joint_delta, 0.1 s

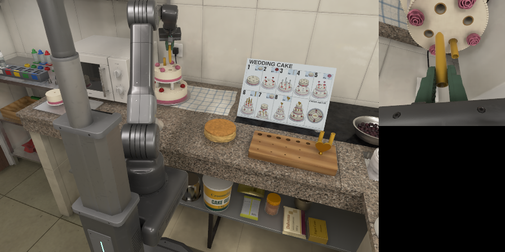R joints -20 44 47 6 60 -12, 764 208 294, 43 25 -87, -50 86 0, 15. Torso joints 484. Base. Camera -577 -417 743, 78 30 -54, 35 -94 -1

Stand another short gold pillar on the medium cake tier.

R498503514501481499496 B500500500
